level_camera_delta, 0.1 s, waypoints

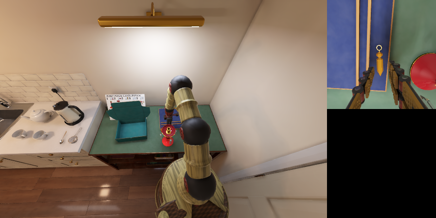R 52 1005 591, 0 100 -1, 19 -1 -98, 33. Base. Camera 1080, 0 78 62, 100 0 0

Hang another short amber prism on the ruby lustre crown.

R500520500500501500500 B500500500
